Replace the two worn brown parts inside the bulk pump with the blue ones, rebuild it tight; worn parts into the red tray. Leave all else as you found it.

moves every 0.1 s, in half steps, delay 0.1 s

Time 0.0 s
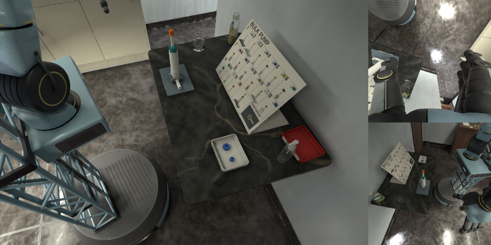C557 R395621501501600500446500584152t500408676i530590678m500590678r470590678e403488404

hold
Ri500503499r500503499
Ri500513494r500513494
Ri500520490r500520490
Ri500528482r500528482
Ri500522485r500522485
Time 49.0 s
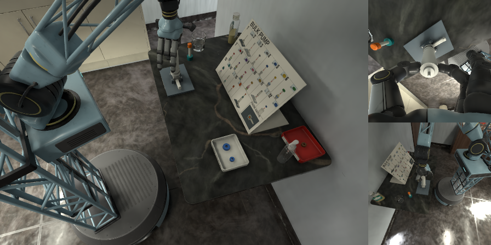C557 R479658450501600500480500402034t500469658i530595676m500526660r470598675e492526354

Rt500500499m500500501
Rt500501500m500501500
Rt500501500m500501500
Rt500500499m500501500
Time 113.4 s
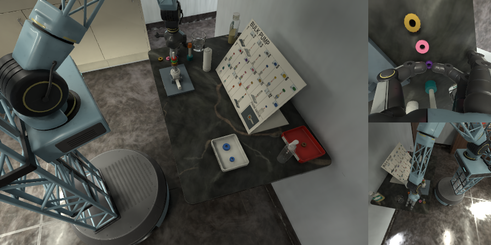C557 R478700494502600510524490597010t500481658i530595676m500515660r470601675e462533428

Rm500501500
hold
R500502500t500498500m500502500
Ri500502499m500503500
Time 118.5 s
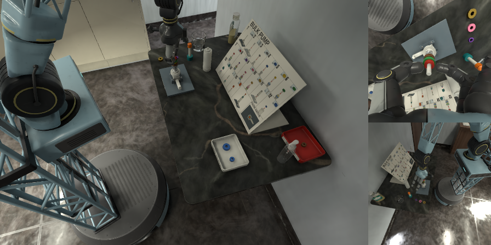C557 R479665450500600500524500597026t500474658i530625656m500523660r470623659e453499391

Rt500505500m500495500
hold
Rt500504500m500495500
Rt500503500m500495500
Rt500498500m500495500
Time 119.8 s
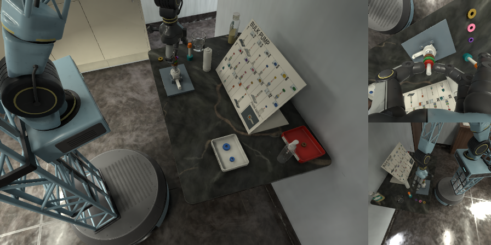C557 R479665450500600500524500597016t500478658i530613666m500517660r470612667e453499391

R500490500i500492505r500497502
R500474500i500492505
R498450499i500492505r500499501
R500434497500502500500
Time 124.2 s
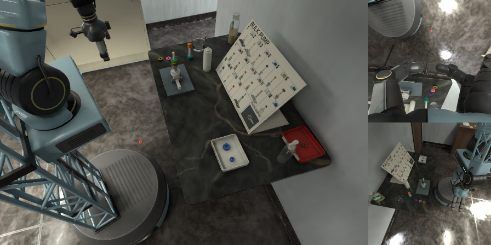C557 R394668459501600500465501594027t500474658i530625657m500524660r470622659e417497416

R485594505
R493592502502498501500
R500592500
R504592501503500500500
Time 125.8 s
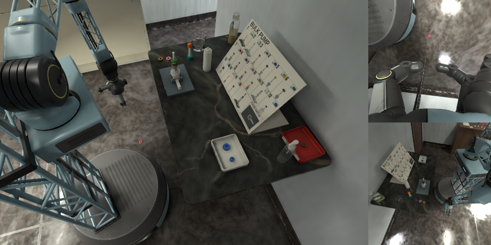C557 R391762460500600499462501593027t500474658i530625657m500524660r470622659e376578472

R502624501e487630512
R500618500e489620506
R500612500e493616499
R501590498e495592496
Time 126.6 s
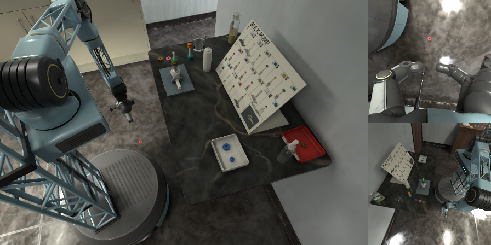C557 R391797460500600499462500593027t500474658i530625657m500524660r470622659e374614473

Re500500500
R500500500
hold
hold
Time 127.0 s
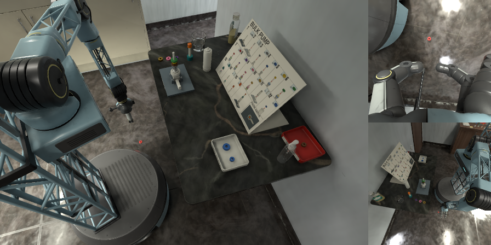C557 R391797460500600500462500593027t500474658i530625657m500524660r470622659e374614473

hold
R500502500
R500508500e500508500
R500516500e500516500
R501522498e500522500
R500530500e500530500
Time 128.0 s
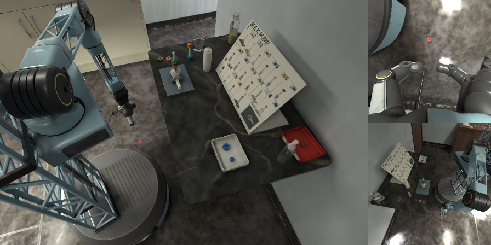C557 R391809460500600500462500593027t500474658i530625657m500524660r470622659e375627473

R500546500e500546500
R500544500e500546500
R500544500e500544500
R500542500e500542500
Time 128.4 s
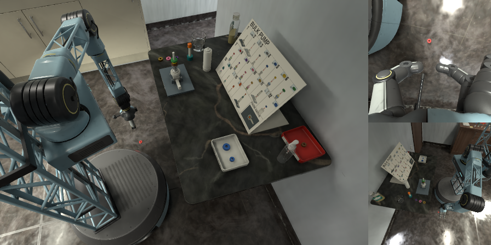C557 R391820460500600500462500593027t500474658i530625657m500524660r470622659e375637473

R500542500e500542500
R500540500e497540500
R500542500e497542500
R500542500e500544500
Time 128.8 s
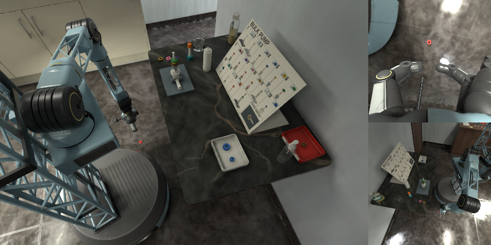C557 R391830460500600500462500593027t500474658i530625657m500524660r470622659e374647473

R500544500e500544500
R500546500e500546500
R500546500e500546500
R500544500e500544500
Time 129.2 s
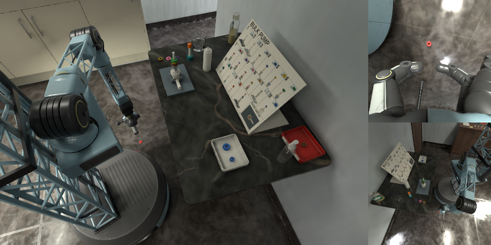C557 R391839460500600500462500593027t500474658i530625657m500524660r470622659e375657473

R500540500e500542500
R500542500e500542500
R500542500e500544500
R500542500e500544500
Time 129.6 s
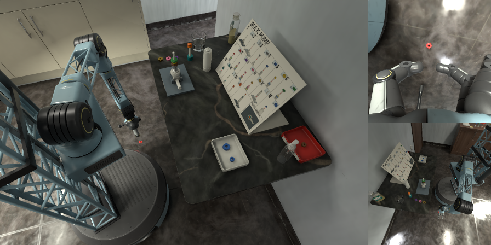C557 R391849460500600500462500593027t500474658i530625657m500524660r470622659e375666473

R500542500e500542500
R500540500e500540500
R500540500e500540500
R500540500e500540500
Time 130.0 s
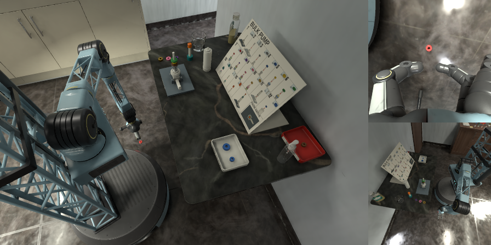C557 R391858460500600500462500593027t500474658i530625657m500524660r470622659e375675473

R500540500e500540500
R500538500e497540500
R500542500e497544500
R500544500e500544500
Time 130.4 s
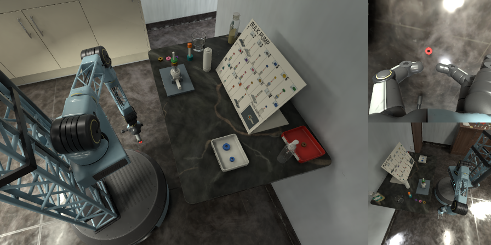C557 R391867460500600500462500593027t500474658i530625657m500524660r470622659e374684473

R500540500e500540500
R500530500e499532502
R500522500e499524502
R500516500e497516500
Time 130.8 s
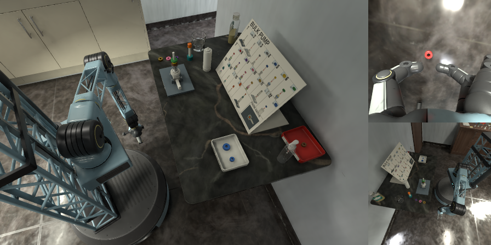C557 R391875460500600500462500593027t500474658i530625657m500524660r470622659e374691474

Re500506500
hold
R501502498
hold
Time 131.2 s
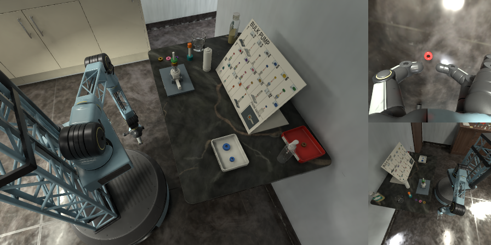C557 R391876460500600500462500593027t500474658i530625657m500524660r470622659e374692474

hold
R497512497501498498500
R494526495
R497540495
R498548499
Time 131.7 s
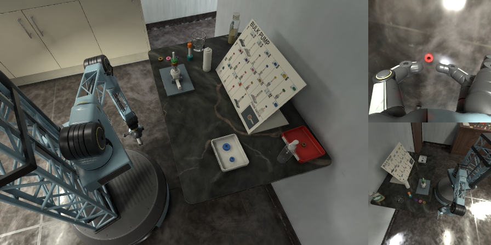C557 R390880460500600500462500592027t500474658i530625657m500524660r470622659e372698472

R498540499
R500522500
R500508500
hold
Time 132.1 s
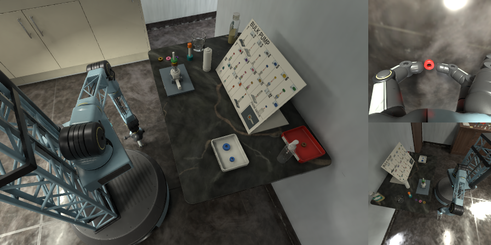C557 R390887460500600500462500592027t500474658i530625657m500524660r470622659e373703472

R500500500
Rt500502500m500498500r500502498
Rt500505500m500495500
hold
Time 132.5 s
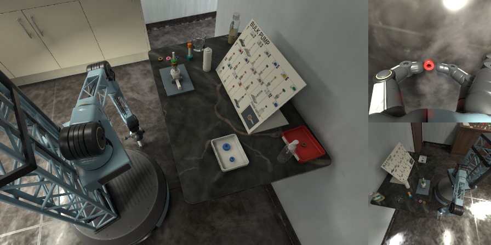C557 R390887459500600500462500592024t500475658i530625657m500523660r470621660e373703472

Rt500504500m500495500r500503497
Rt500503500m500495500
Rt500499500i500499500m500498499r500503497
Rt500501498i500496503m500495497r500501499
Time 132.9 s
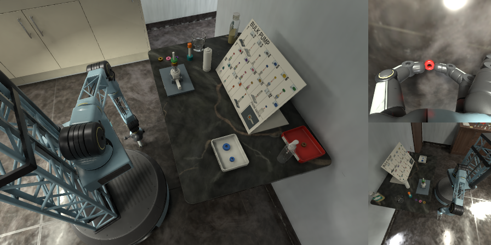C557 R390887459500600500462500592019t500478658i530624658m500519661r470621661e372703472

Ri500493506r500498502
Rt500503499i500493506m500495498r500497503
Ri500492506r500497503
Rt500504499i500492506m500495499r500496503
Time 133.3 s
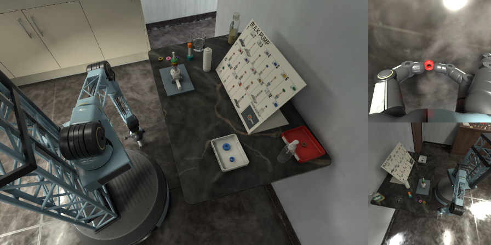C557 R390887459500600500462500592018t500477657i530616664m500518659r470617664e372703472

R500502500i500492505m500494498r500495504
Ri500492505r500494504
Ri500492505r500493505
R501498498i500492505
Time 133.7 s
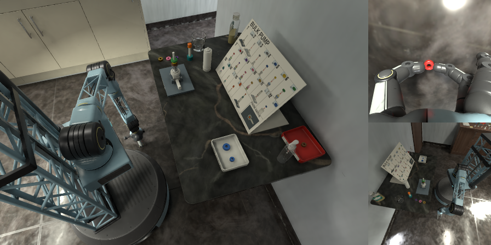C557 R390887460500600501462499592017t500478658i530612666m500518660r470613667e372703472

R501492496t500504498i500492505r500493504e503490500
R500484497t500505498i500492505m500493497r500495503e503482500
R500474500i500492505r500496503e503474500
R500466500i500492504r500494503e503466500
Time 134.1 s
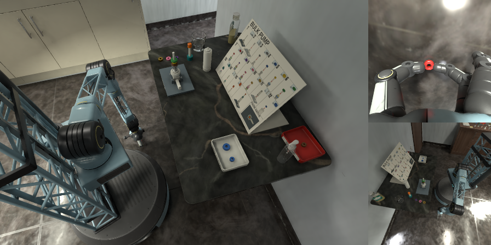C557 R390883459500600501461500592017t500478658i530604672m500518660r470607671e373700472

R502458501i500492504r500496502e500456500
R500452500i500494503r500499500e500452500
R500446500i500496502r500498501e500446503
R500452500r500496502e499452502
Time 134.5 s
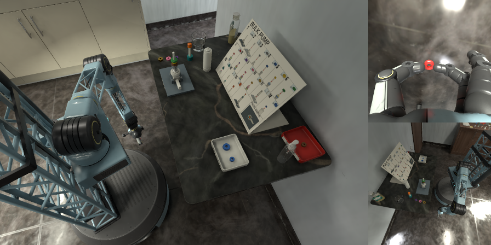C557 R390872459500600500462500592017t500478658i530596676m500518660r470603673e373689472

R500458500e500458500
R500458500e500458500
R499458502r500497501e502458501
R500464500e500464500
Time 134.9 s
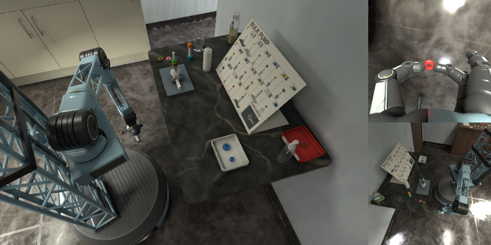C557 R390863459500600500462500592017t500478658i530595676m500518660r470598675e373680472

R500462500e500462500
R500462500r500498501e500462500
R500462500e500462500
R500462500e501462498
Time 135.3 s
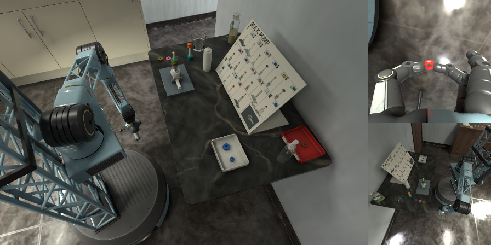C557 R390855459500600500462500592017t500478658i530595676m500518660r470595676e373671472

R500458500e503460500
R500460500e500460500
R500462500e500462500
R500462500e500462500
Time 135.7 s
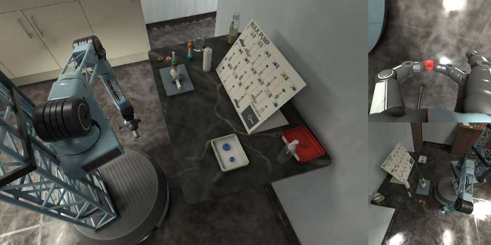C557 R390846459500600500461500592017t500478658i530595676m500518660r470595676e373663472

R500460500e500460500
R500462500e500462500
R500462500e500462500
R500464500e500464500
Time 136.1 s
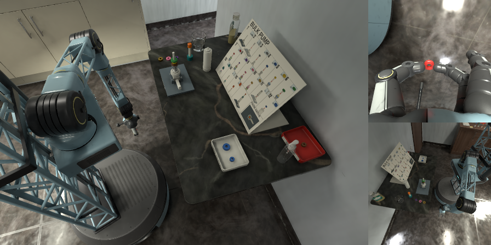C557 R390838459500600500462500592017t500478658i530595676m500518660r470595677e373654472

R500464500e500464500
R500464500e500464500
R500460500e500460500
R500460500e500460500
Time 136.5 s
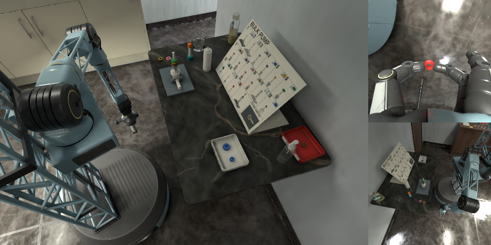C557 R390830459500600500462500592017t500478658i530595676m500518660r470595677e373646472

R500460500e500460500
R500462500e501462498
R500460500e503460500
R500458500e500458500
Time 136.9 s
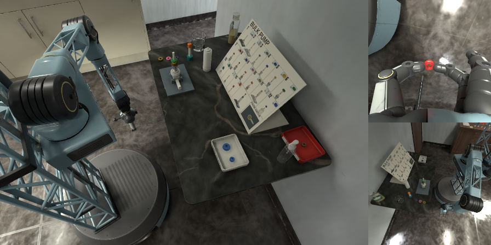C557 R390821459500600500462500592017t500478658i530595676m500518660r470595677e373637472

R500456500e500458500
R500458500e500458500
R500462500e501462498
R500470500e501470498
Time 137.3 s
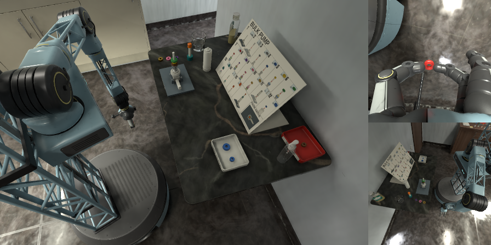C557 R390811459500600500462500592017t500478658i530595676m500518660r470595677e373628472

R500476500e501476498
R501484498
hold
hold
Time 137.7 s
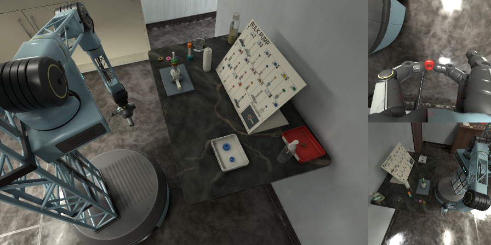C557 R390809459500600500462500592017t500478658i530595676m500518660r470595677e373625472

hold
R500480500
R500458500
R500426500m500494498
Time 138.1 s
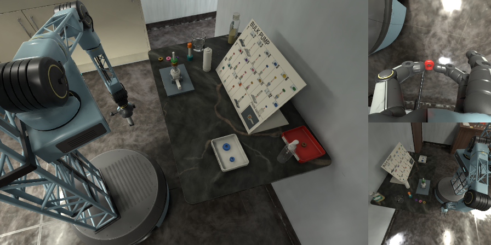C557 R390804459500600501462500592017t500478658i530595676m500518660r470595677e372621472

R501398498
R500380500
R500374500497500500500t500504498
R500374500
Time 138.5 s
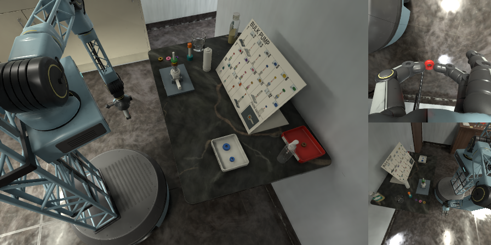C557 R390780459500600501461499592017t500478658i530595676m500518661r470595677e372596474

R500374500
R500374500
R501376498e518372476
R501380498
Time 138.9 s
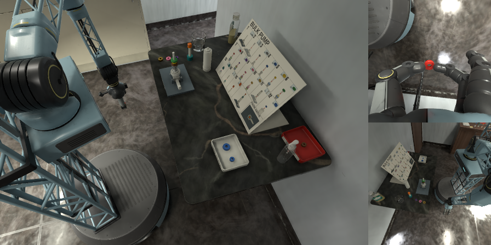C557 R390752459500600501461500592017t500478658i530595676m500518661r470595677e374568470

R500384500
R500386500
R500386500497502500500
R498388499
